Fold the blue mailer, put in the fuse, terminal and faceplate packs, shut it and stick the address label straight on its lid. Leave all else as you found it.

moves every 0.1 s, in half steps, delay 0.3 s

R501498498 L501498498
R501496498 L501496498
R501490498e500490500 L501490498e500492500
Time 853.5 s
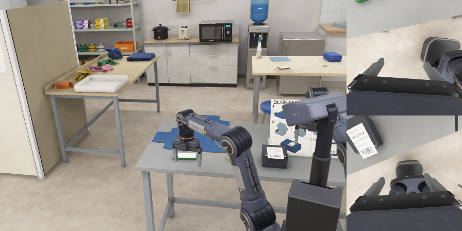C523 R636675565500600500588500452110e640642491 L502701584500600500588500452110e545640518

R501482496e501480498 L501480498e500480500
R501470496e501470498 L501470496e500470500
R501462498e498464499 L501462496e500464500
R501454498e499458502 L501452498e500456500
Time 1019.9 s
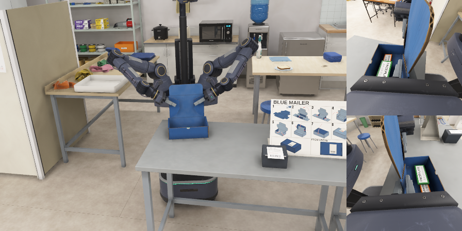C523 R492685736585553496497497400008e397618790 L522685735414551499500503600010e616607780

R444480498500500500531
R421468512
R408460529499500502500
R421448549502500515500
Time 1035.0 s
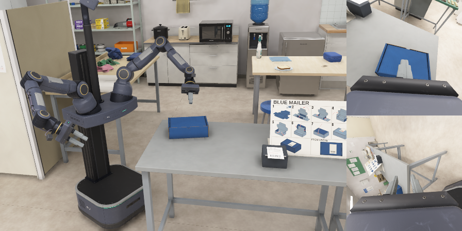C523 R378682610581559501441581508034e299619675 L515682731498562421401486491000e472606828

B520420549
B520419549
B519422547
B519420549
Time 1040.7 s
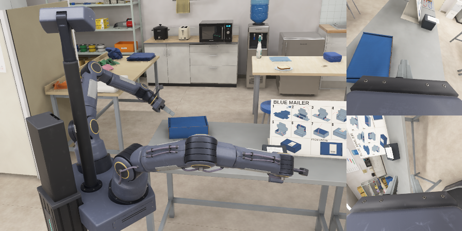C523 R589682537510559580483581443034e507619466 L489682690578562487494486401000e386606662

B541453564
B537457558
B533462551
B528467544
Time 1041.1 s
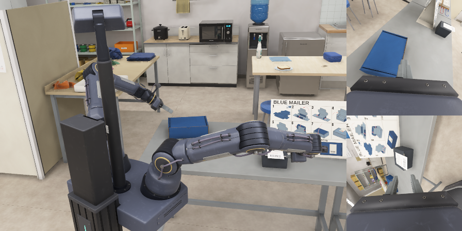C523 R615682571494559581495581441034e550619485 L486682701579562503515486402000e390606653

B523474536
B517479528
B511486519
B505493509
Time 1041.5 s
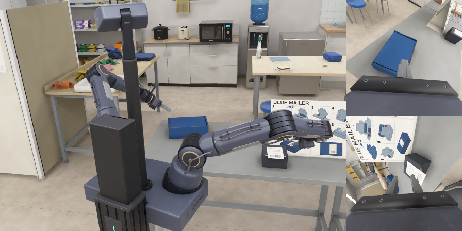C523 R628682597483559579504581441034e578619505 L483682707577562514528486405000e395605646

hold
hold
hold
hold
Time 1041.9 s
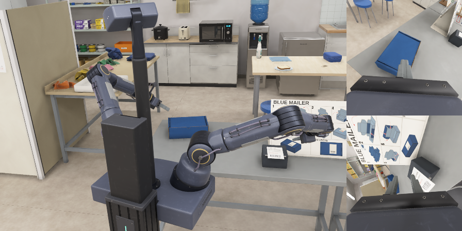C523 R632682607479559578506581441034e588619513 L481682709577562518533486406000e397605644

R477514479512504502500
R454530457524508505500
R444538444529512507500
R443536446532510505500
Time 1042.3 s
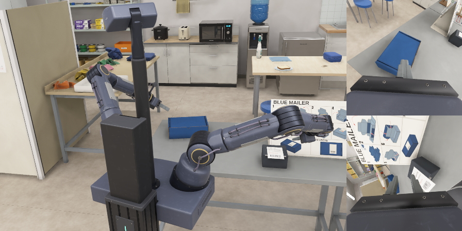C523 R632682607479558579506581442034e588619513 L481682710577562518533486406000e397606644

R445538448532510505500
R445542448531510507500
R455550463524508505500
R465562483518506503500
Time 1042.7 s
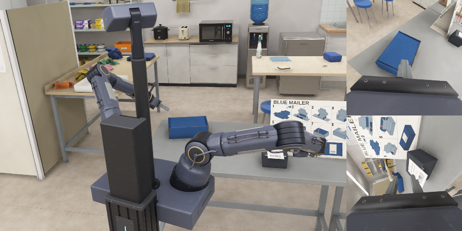C523 R621690596483540590499591459034e584625497 L481682709577562518533486406000e397605644

R477558522
R485546552
R490526555
R494512536
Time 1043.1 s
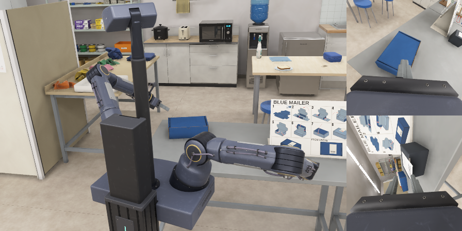C523 R613701590488524596494597475034e580641482 L481682709577562518533486406000e397606644

R497502516
hold
R498498499
R498498499500500500465
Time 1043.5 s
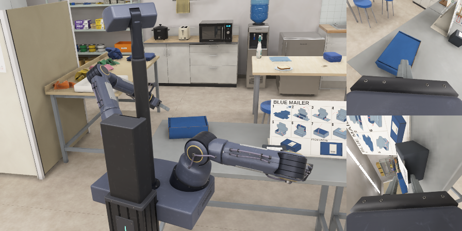C523 R611706600487524596494597475034e584649487 L481682710577562518533486406000e397606644

hold
hold
hold
hold
hold
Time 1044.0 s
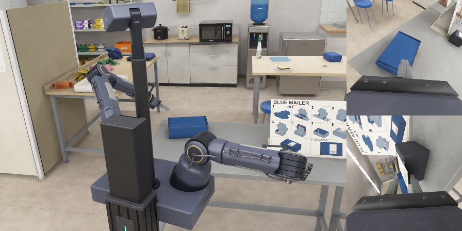C523 R611706600487525596494597475025e584649487 L481682709577562518533486406000e397606644

R498498499498500501500
R498488499487500502500
R499474502475500505500
R500462506466500509500
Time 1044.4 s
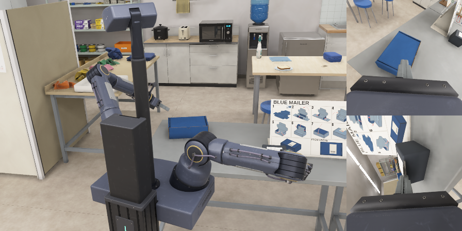C523 R611706600487524596494597475000e584649487 L481682709577562518533486406000e397606644

R501456511464500510500
R500446513467500507500
R501436517474500505500
R497420530475500505500e477404564
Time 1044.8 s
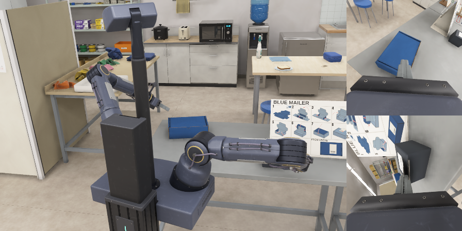C523 R611703601487535593491593464000e585635493 L481682710577562518533486406000e397606644

R490408547477498506500
R466426565484496504500
R443448579
R427478585498496501500
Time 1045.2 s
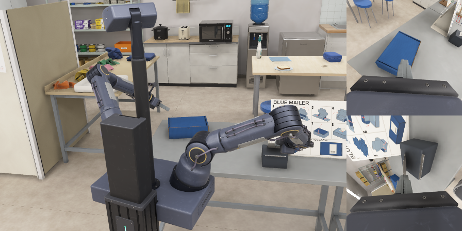C523 R612689605484555582486581443000e582612506 L481682709577562518533486406000e397606644

R420494585498494499500
R415502588498494499500
R416502586498496499500
R417502584498496499500
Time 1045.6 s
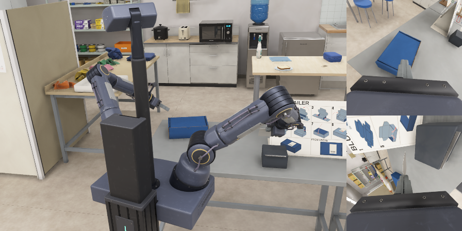C523 R604678618482561577486576437000e578602517 L481682710577562518533486407000e397606644

R419500584500494500500
R417502584499494502500
R418502586498494501500
R416500586
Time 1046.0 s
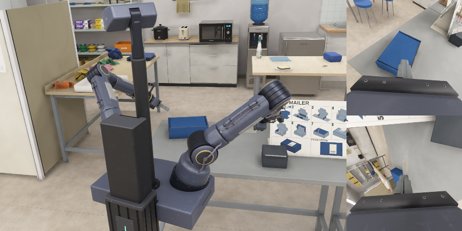C523 R585679638479562575489575435000e580601530 L481682710577562518533486407000e397605644

R416500586498496499500
R419500584498496499500
R418502586498494499500 L499498498
R418500586498494499500
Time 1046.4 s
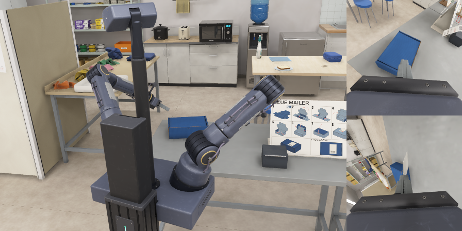C523 R568680656475563573491574433000e578600547 L481682710577562518533486407000e397605644

R416500586
R419500584500496500500
R419502582500494500500
R418502586498494499500
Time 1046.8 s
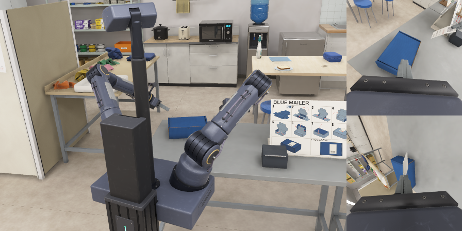C523 R551680674472564571494573432000e571600566 L481682710577562518533486407000e397605644

R419502584498496499500
R416500586498496499500
R421502583498496499500e434538574
R420500585500494500500e430548573
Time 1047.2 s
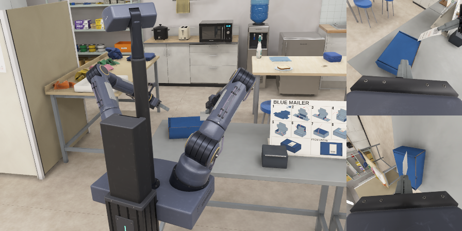C523 R535681692470565569496572431000e560603583 L481682710577562518533486407000e397605644

R424502580499496502500e430552567
R446500555
R473498527500500500500
R496498505
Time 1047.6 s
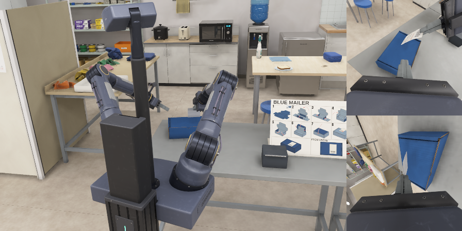C523 R518682710467566567499571429000e545609599 L481682710577562518533486407000e397605644

hold
hold
hold
hold
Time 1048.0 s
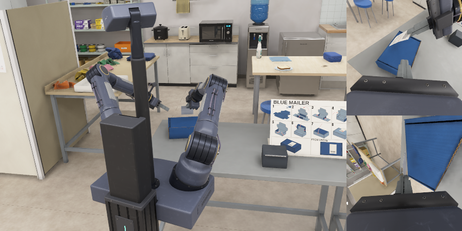C523 R510682718466567566499570429000e537614605 L481682710577562518533486406000e397605644

hold
R503496497
hold
hold
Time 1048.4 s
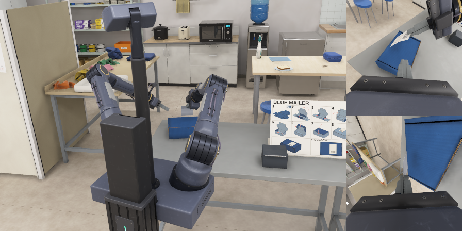C523 R510682718467567567499571429000e537614605 L481682710577562518533486406000e397605644

R501498496
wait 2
R501516496
R499532496 L504500501504502501500
R500538494 L520516518518516510500
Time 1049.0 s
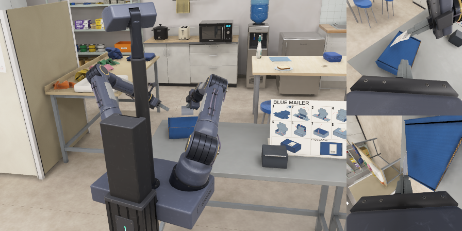C523 R510682718467567567499571429000e537614605 L481682710577562518533486406000e397605644

R499530489 L537532536535532517500
R501522484 L547542545547540518500
R501522477 L547542545550542515500
R501522475 L544538542552542507500
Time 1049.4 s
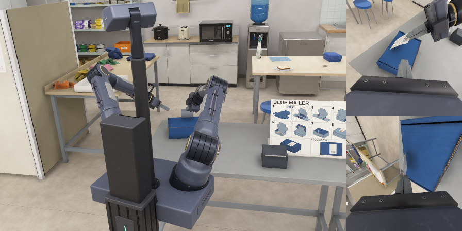C523 R510687717467567567499571429000e538617606 L482683711576563518529491405000e399607645

R501528475 L544536542549538502500
R500532479 L562536537534524500500
R499534483 L579532530
R502522488 L584532519502502499500
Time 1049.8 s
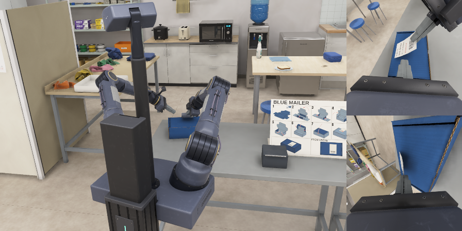C523 R510692714467567567499571429000e541617605 L491692721575564517500526403000e405618654

L567530514
L542526506
R499498498 L520522502
L507520498
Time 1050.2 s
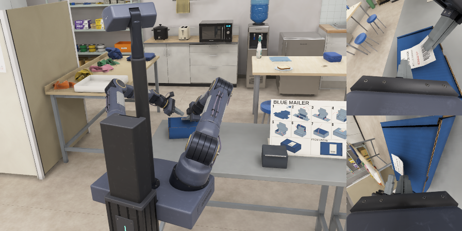C523 R510699711467567567499571429000e543619605 L505699728577562517489539409000e416631661

R499498498500500500530 L502518499
L501516498
hold
hold
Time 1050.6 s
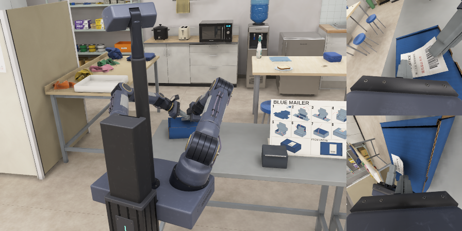C523 R510699711467567567499571429000e543619605 L511704729577561517489539409000e421636662

R502498499
hold
hold
hold
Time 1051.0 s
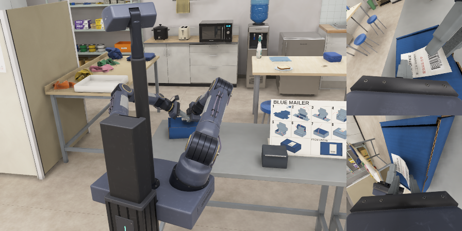C523 R510699711467567567499571429030e543619605 L511705729578561518490540409000e421637663

R501496498
hold
R499494496
R499486481
R500474465
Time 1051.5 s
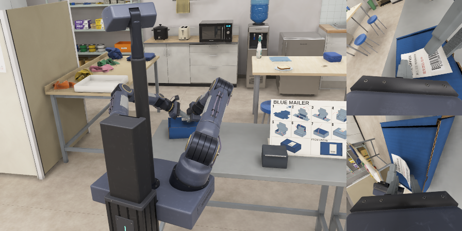C523 R510698711467567567499571429030e543619605 L511705729578560518490540409000e421638663

R503458447
R505444435
R512428426
R518420426 L499510496
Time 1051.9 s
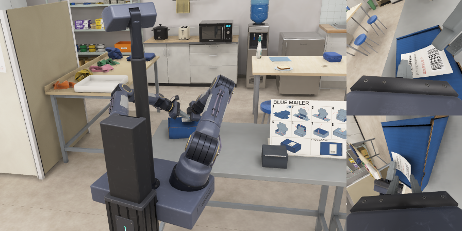C523 R510696707467567567499571429030e544615603 L511705730578560518490540409000e421638663

R521416435 L498496491
R521426452 L498484485
R512452472 L499480462
R504480487 L500484444
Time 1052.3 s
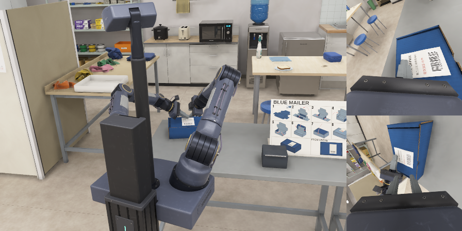C523 R513680692467566567499571430030e548601590 L511705729578561518490540409000e421638663

L498502449
L498516472
L499524489
R501498498 L502522494
